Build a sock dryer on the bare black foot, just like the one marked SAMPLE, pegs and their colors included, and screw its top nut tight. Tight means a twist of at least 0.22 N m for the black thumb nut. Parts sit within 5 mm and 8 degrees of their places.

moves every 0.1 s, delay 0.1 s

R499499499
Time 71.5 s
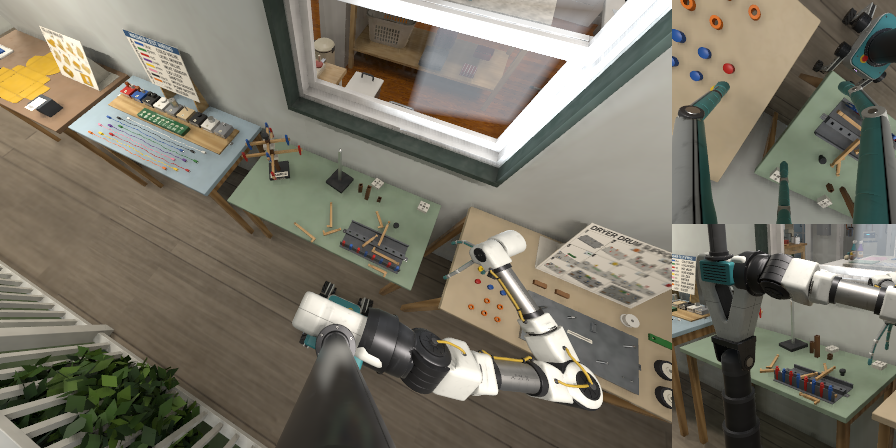C567 R636742304500600500407500538175t500404700i583548700m417548700e644665212

R499498500t500506500i495497500m505497500
R499496500t500512500i490494500m510494500
Rt500512500i490494500m510494500
R498496500t500511500i491495500m509495500
Rt500511500i490495500m510495500
Rt500511500i491495500m509495500
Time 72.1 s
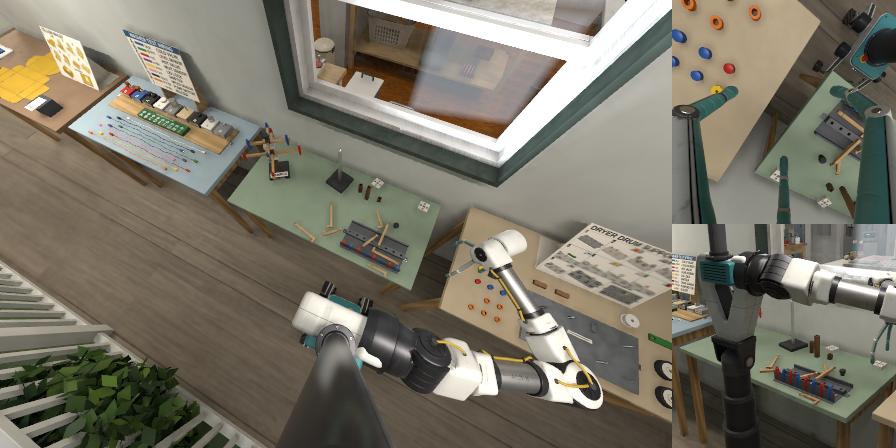C567 R636741304500600500407500538151t500418700i571541700m429541700e644665212

Rt500511500i491495500m509495500
Rt500511500i491494500m509494500
Rt500511500i491494500m509494500
Rt500511500i490494500m510494500
Rt500511500i490495500m510495500
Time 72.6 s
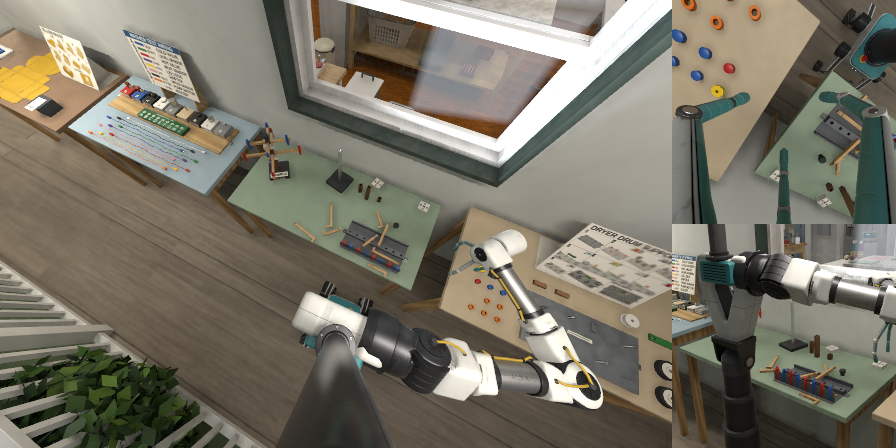C567 R636741304500600500407500538115t500437700i556532700m444532700e644665212

R497497499t500511500i490495500m510495500
Rt500512500i490494500m510494500
Rt500512500i490494500m510494500
Rt500512500i490494500m510494500
Rt500505500i489494500m511494500
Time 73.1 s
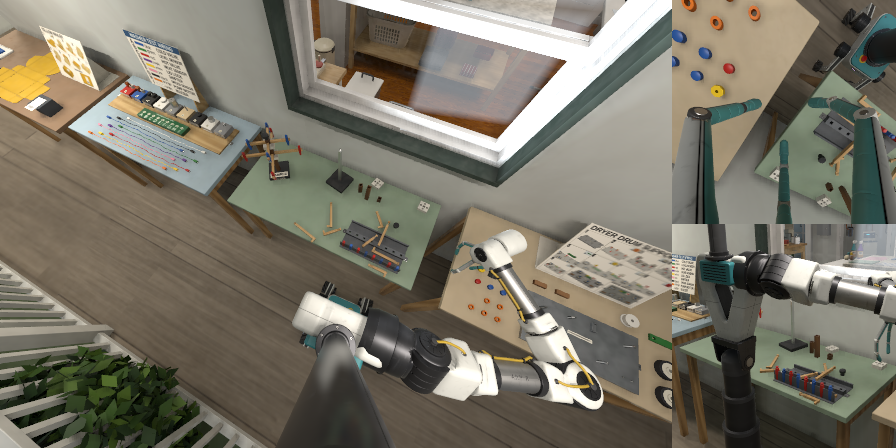C567 R635741304500600500407500538078t500456700i540523700m460523700e644665212

Rt500505500i495497500m505497500
Rt500504500i496498500m504498500
Rt500512498i488493497m512493497 B500501500
Rt500505499i494496499m506496499 B503507499
Rt500498500i502501500m498501500 B508517498
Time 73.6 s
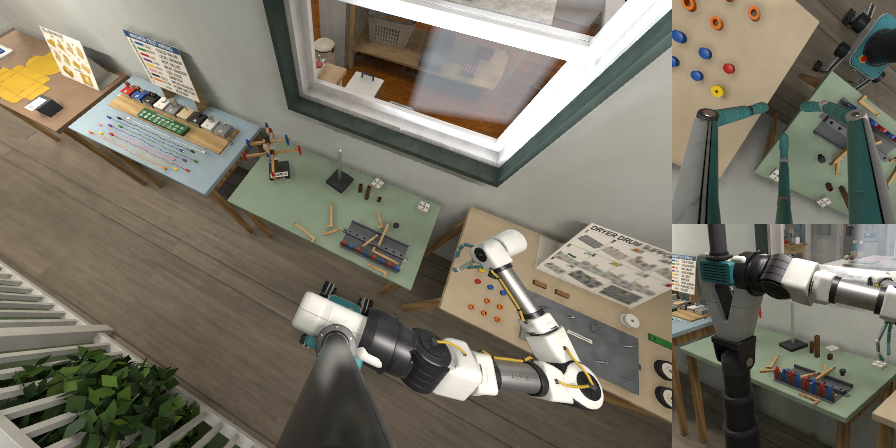C567 R635741304500600500407500538052t500468699i528516699m472516699e643665212

B514529496
B519540494
B523549493
B526554493
R497498500 B528557493
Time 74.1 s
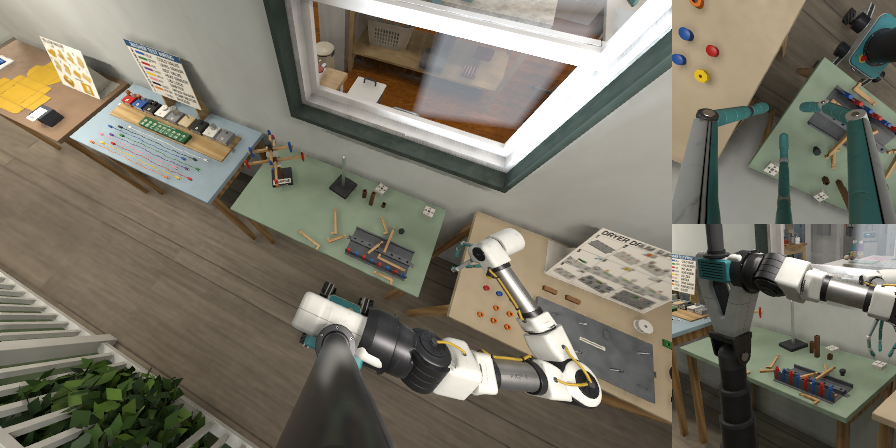C567 R632741305499600500407499538055t500466699i530517699m470517699e640665215

B529558492
B529558492
B527554492
B523548493
B519540495
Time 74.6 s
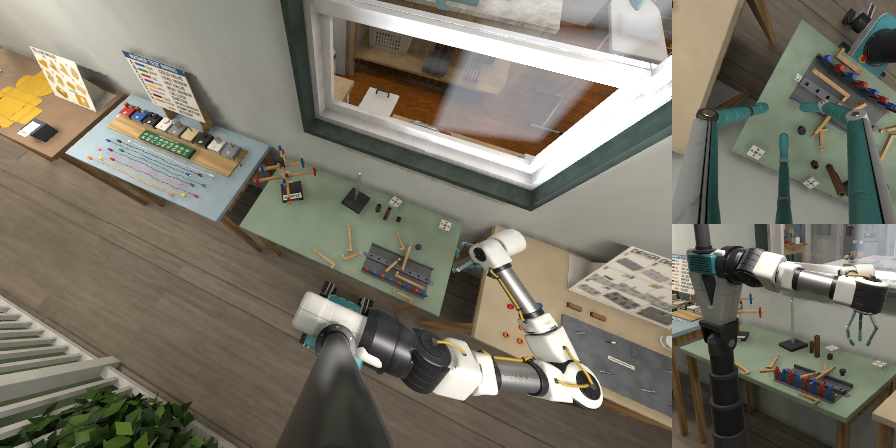C567 R635740303500600500407500538055t500466699i530517699m470517699e644665212

B515531496
B510520497
hold
hold
hold
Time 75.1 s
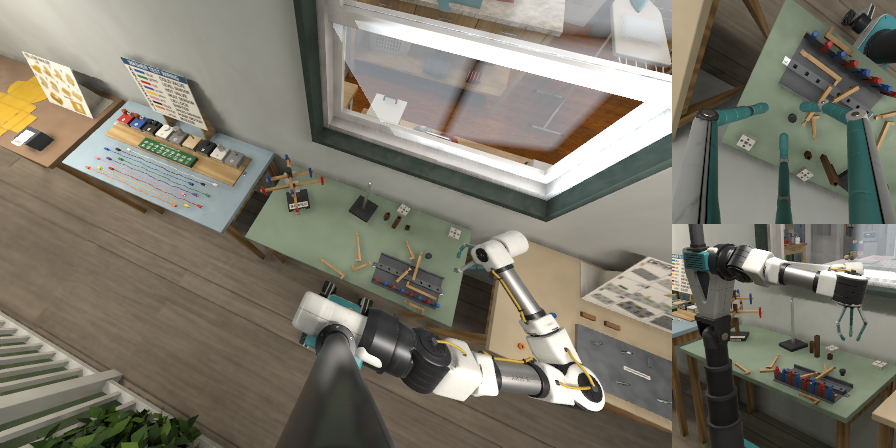C567 R638740302500600500407500538055t500466699i530517699m470517699e647664209

hold
hold
hold
hold
hold
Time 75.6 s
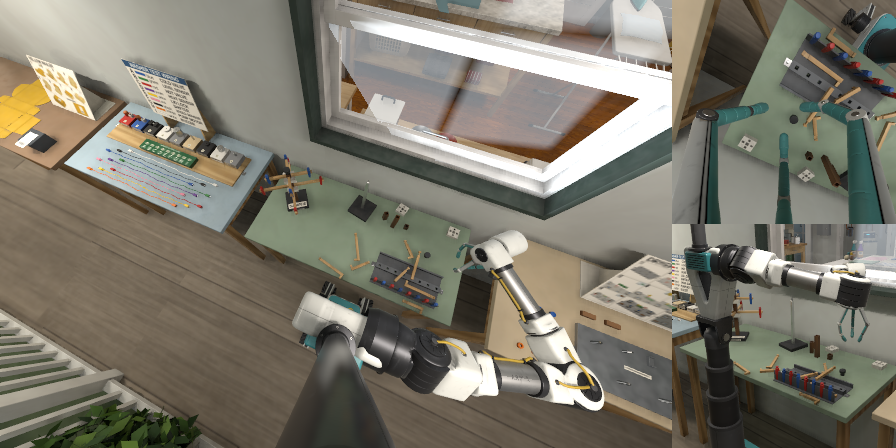C567 R636741303499600500407500538055t500466699i530517699m470517699e643665212

hold
hold
hold
R499501499
R499508499e499514498
R499517499e498527498
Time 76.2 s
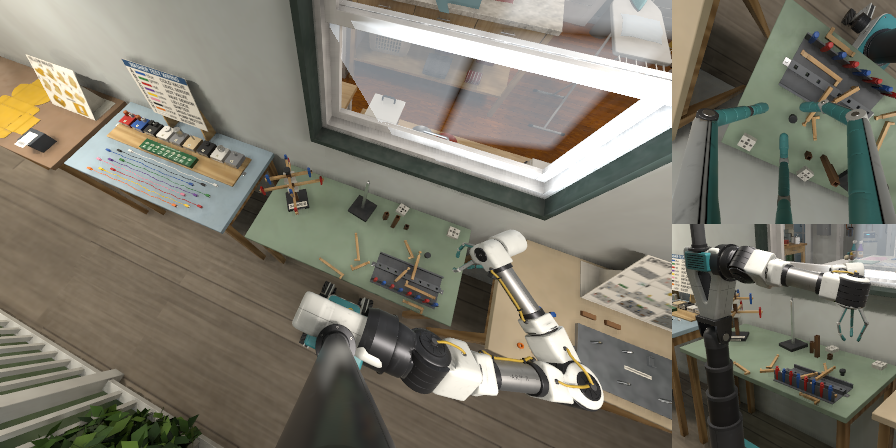C567 R635741303500600500407500538055t500466699i530517699m470517699e644665212

R498525499e498536498
R499526500e498538499
R498521500e498532499
Re499521499
R498504500
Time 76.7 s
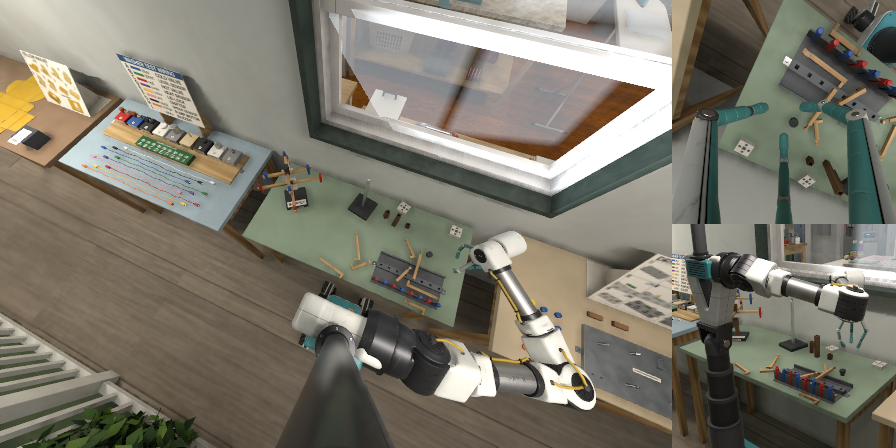C567 R635741302500600500407500538055t500466699i530517699m470517699e643669211

hold
hold
hold
R495500504500504501500t500503500i497498500m503498500
R491501509501509502500t500505499i494497499m506497499
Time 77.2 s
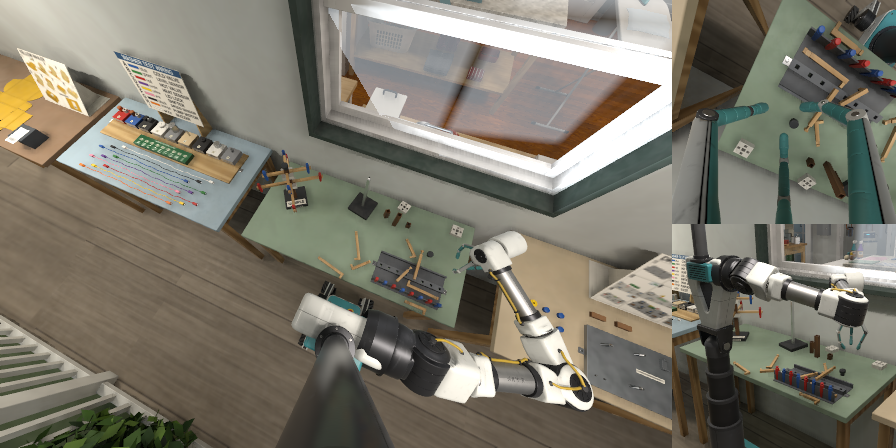C567 R635740302500600500407500538055t500466699i530517699m470517699e642669211

R483502521501519504500t500517496i478488494m521488494
R475503532501529505500t500502500i497499500m503499500
R465505545501540508500t500495502i506503502m495503502
R458507554500548510500
R454508560499553512500
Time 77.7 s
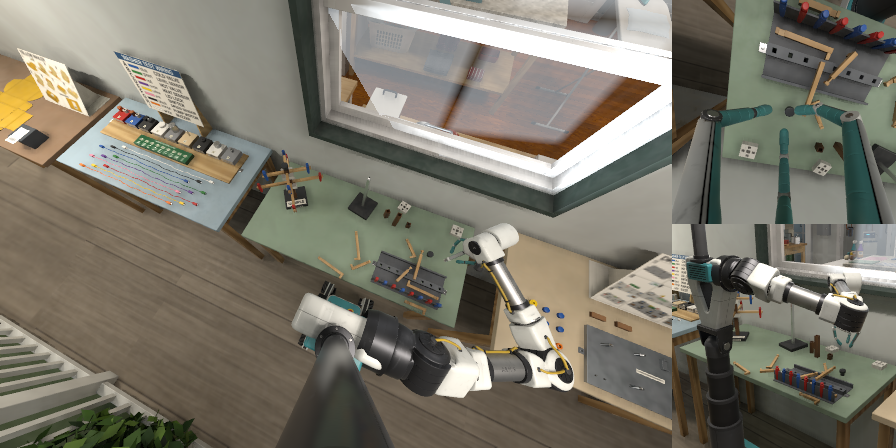C567 R626742313493600502425493566044t500471699i524514699m476514699e641677219

R452508563498555513500
R451509563496556514500
R450509564495556514500
R450509564493556515500
R450509564492556516500
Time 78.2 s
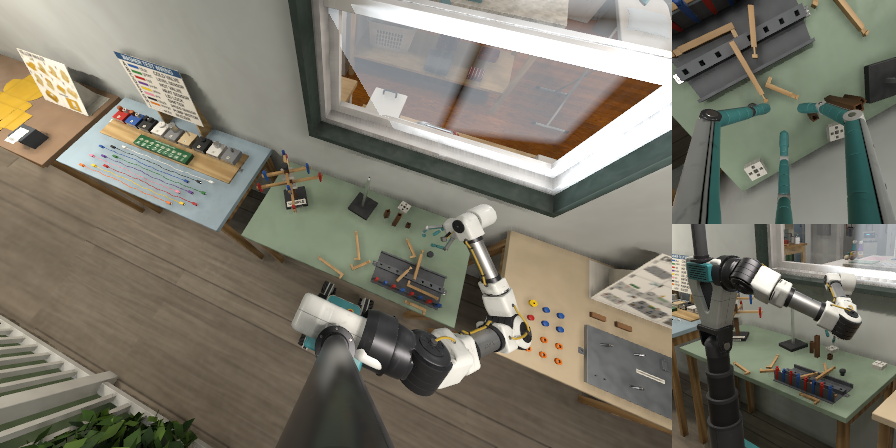C567 R607746337479597508490490599048t500469700i526515699m474515699e634692240

R451508564490556516500
R451509562489554517500
R455508557489549516500
R461507549489543514500
R470505536492532511500
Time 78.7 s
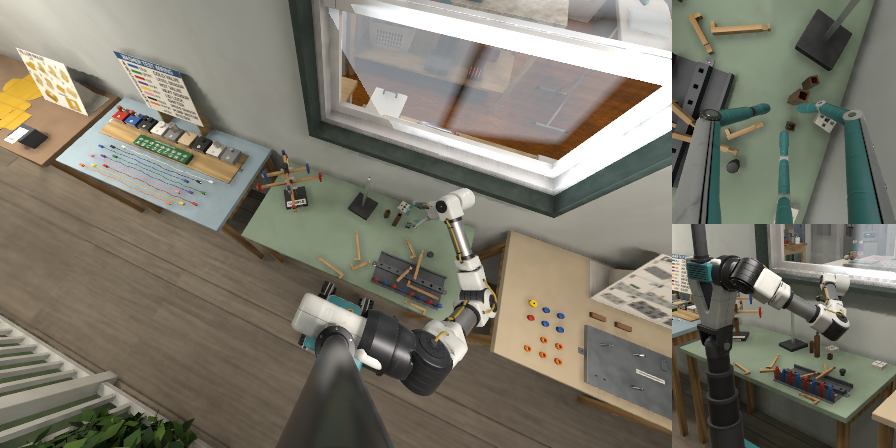C567 R588749361466593513558510581048t500469700i526515699m474515699e621703260

R479503525494522508500
R488501514497513505500
R493499507
hold
R498499501500501500500
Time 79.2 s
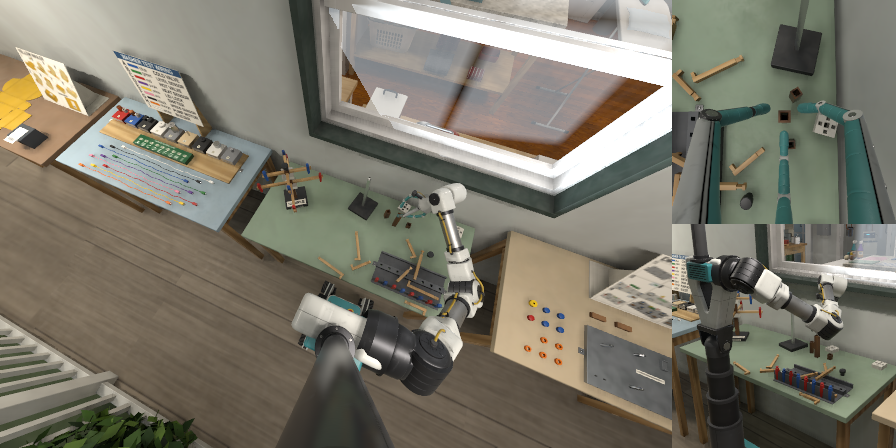C567 R582750369461591516575521563048t500469700i526515699m474515699e614706268

hold
hold
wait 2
R499502499
R499506499
R499513499
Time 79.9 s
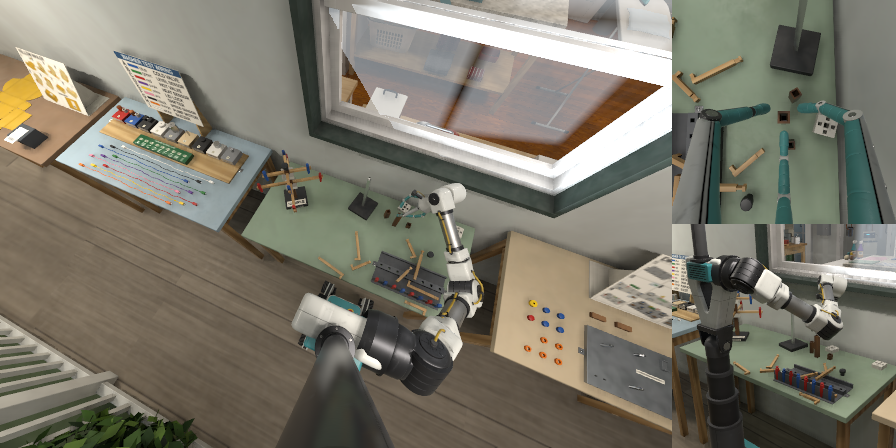C567 R582751370461591516575521562048t500469700i526515699m474515699e614706268

R499518499
R499522499
R499523499
R499520499
R499515499
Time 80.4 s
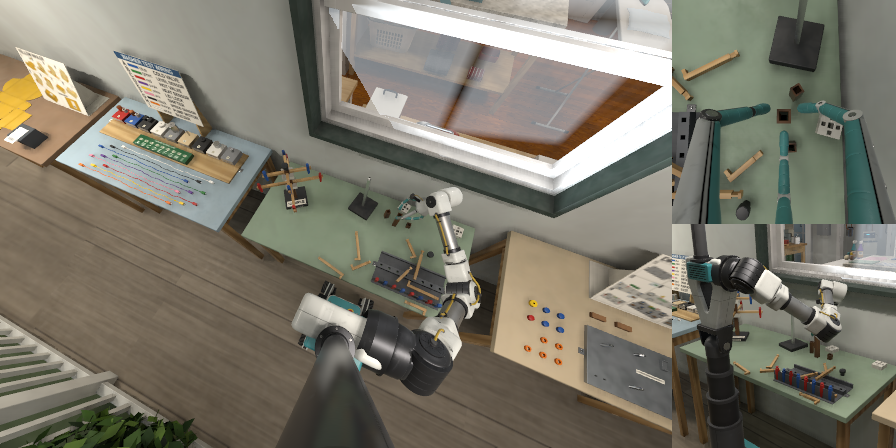C567 R582759370461591516575521562048t500469700i526515699m474515699e613708267

R499509499
hold
hold
Rt500504500i498499500m502499500
Rt500506500i496498500m504498500
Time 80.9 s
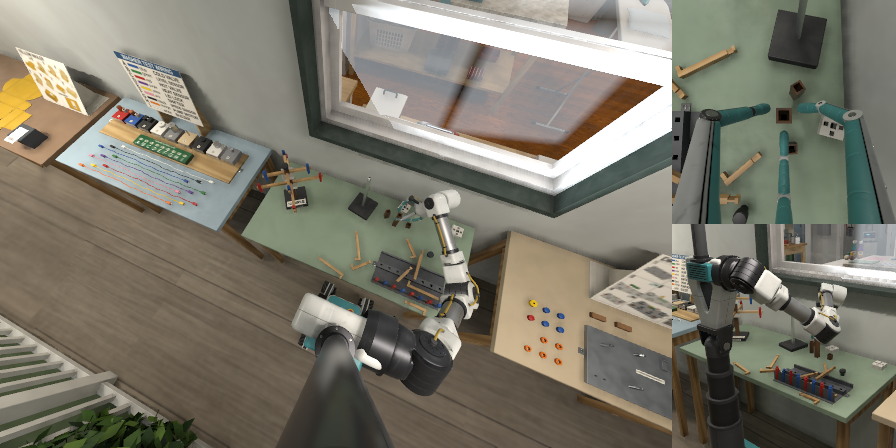C567 R582762370461591516575521562048t500470700i526515699m474515699e612709267

Rt500506500i496498500
Rt500506500i496498500m504498500
Rt500506500i496498500m504497500
Rt500506500i496498500
Rt500506500i496498500m504498500
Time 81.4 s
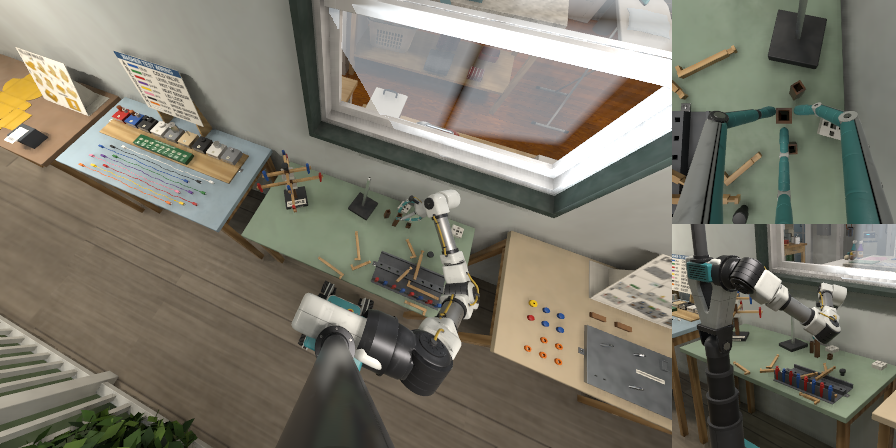C567 R582762370461591516575521562031t500480700i520512699m481511699e612709267

Rt500506500i496498500m504498500
Rt500501499i501500500m504498500
Rt500500499i501500500m504498500
Rm504498501
Rm504498500
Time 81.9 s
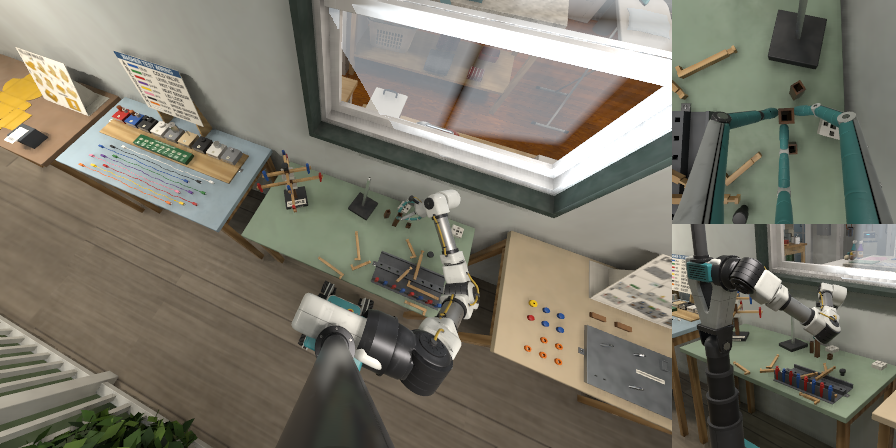C567 R582762370461591516575521562025t500483699i520512700m486508699e612709267

Rm504497500
Rm505497500
Rm505497500
Rm505497500
Rm505497499
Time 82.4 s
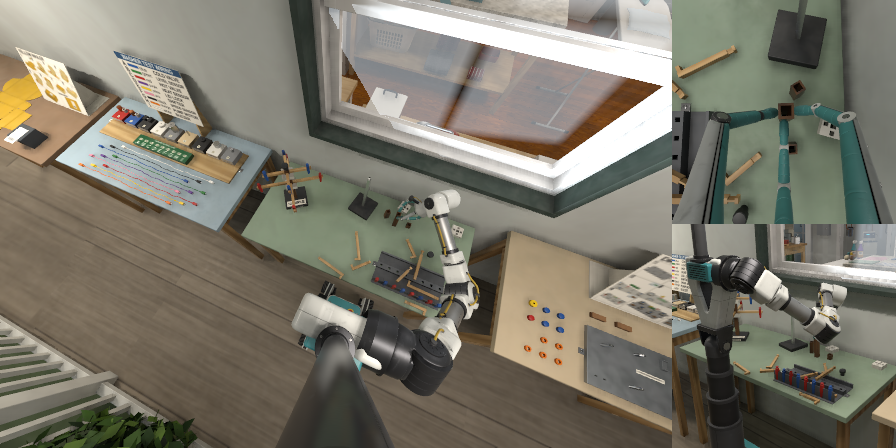C567 R582762370461591516575521562020t500483699i520512700m492505700e612709267

Ri499499499m502499499
Rt500504499i493496498m506497497
Rt500505499
Ri493496498m505497498
Rt500506498i493494498m505497498
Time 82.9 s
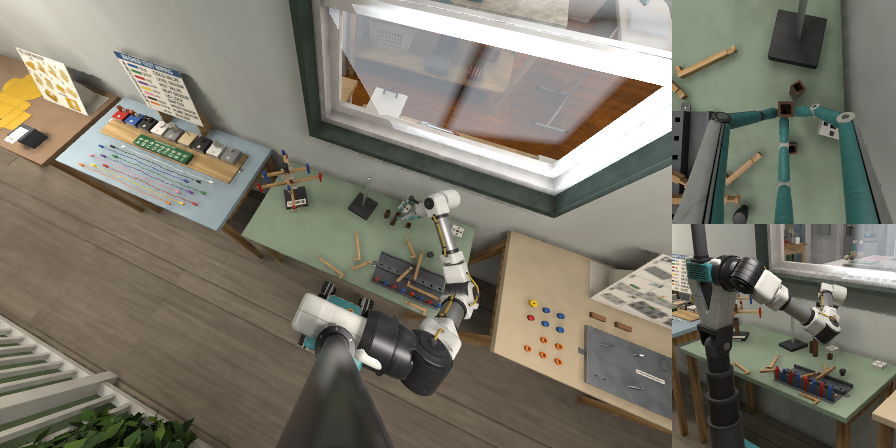C567 R582762370461591516575521562015t500484699i518511699m497502698e612709267

Rt500507497i492493497m506496497
hold
Rt500507498
Ri491493497
Ri491492497
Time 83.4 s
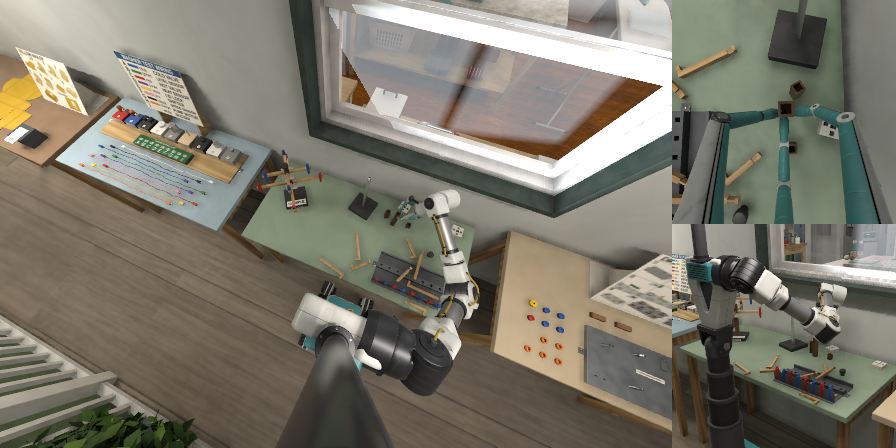C567 R582762370461591516575521562013t500485699i518511699m498502698e612709267

R499498499m506496498
R499493499t500508498i490492497
R498486499501499499500i490492496
R497475500503495498500t500509497m506495497
R495465501505489496500i490491496m507495497
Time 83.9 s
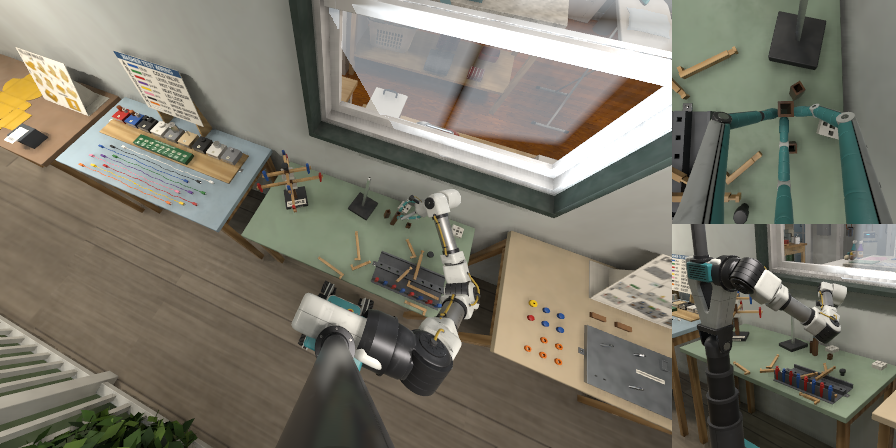C567 R582760369461591516575521563013t500485699i517511699m498501698e612709267

R492458503511476492500
R488455505516464487500i489491496
R485453506519453483500
R483453507520448481500t500510497
R482453507520445480500i489490496m508495497
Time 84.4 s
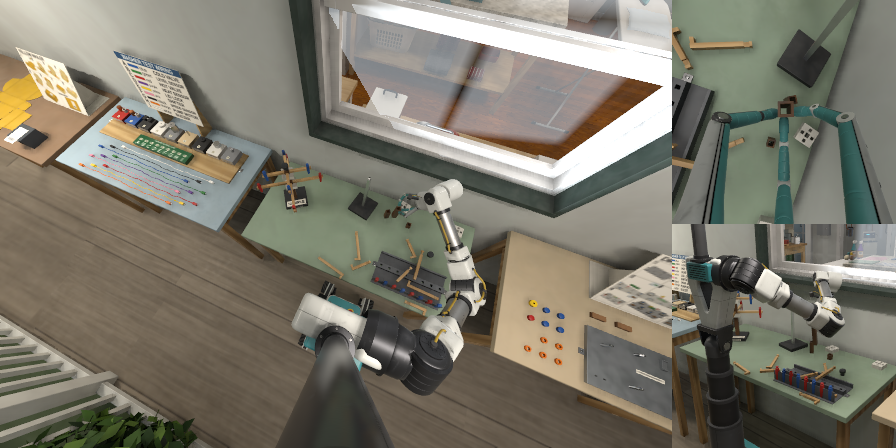C567 R579744371467593518546499589013t500485699i517511699m498501698e615703270

R482453508519444480500
R482453507518443479500
R482452508517442479500
R482453507515442478500
R482453507514442478500
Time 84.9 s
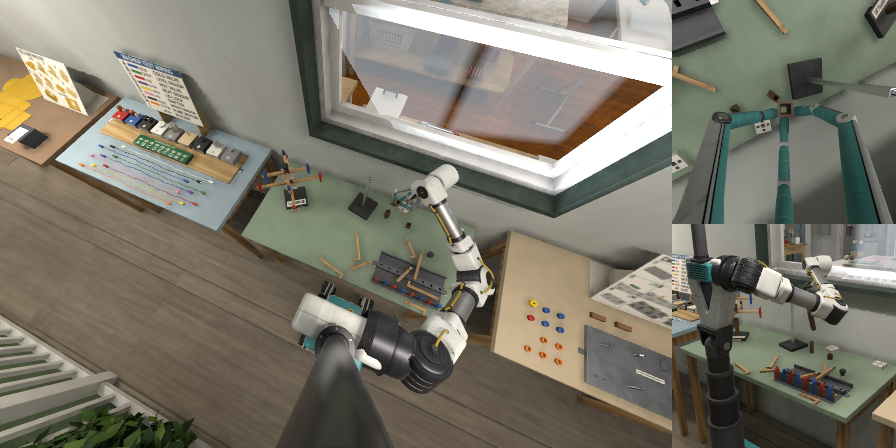C567 R573727375478595522469472591013t500485699i518510699m498501698e617692277

R482453507513442477500
R482453507511442477500
R482453508510442476500
R482453508508442476500e497456522
R482453508507442476500e500446519
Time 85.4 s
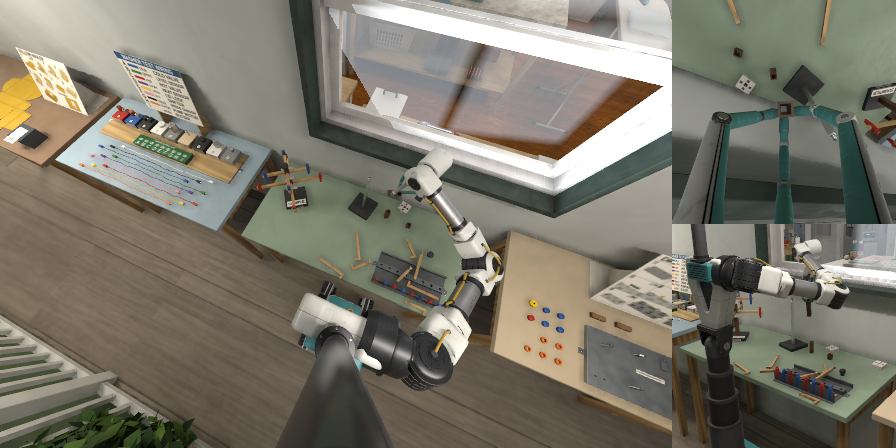C567 R568709378489596525409481536013t500485699i518510699m498501698e617679286

R482453508505442475500i488490495m506495497e498444518
R481455508504442475500e494447518
R479457509503442475500e492445516
R477462510501442474500e487447517
R474467512500442474500e483452517
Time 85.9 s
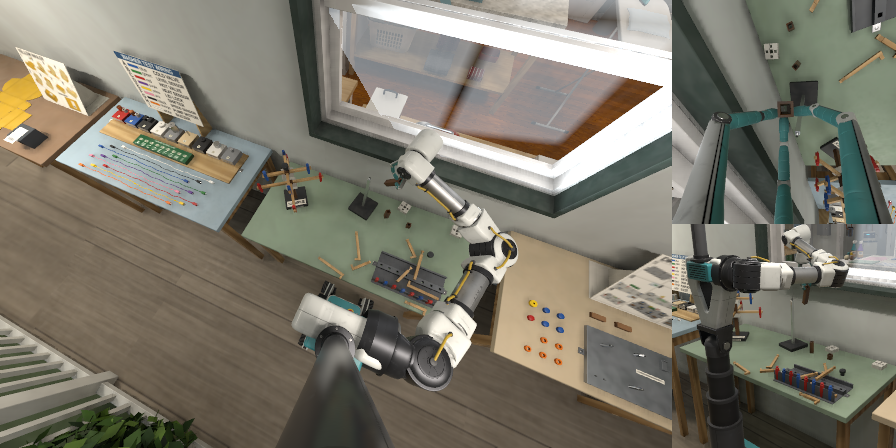C567 R561692381501596528409512460013t500485699i518510699m498501698e615658294

R470474514498442473500
R467480517497442473500
R463486519496443473500
R460491521495443473500
R457495522493444472500
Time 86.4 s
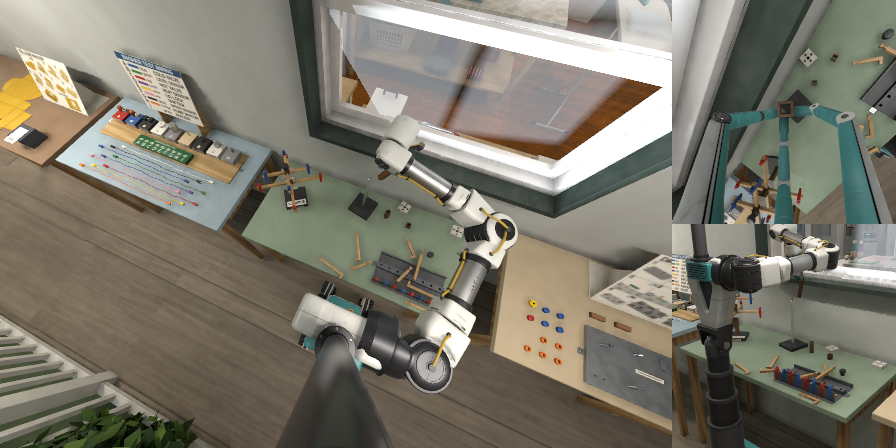C567 R551684388512594531472533410013t500485699i518510699m498501698e605643303

R458498522492446473500
R464499518493456477500
R473499513495467483500
R484499507497479490500
R491498504498488494500
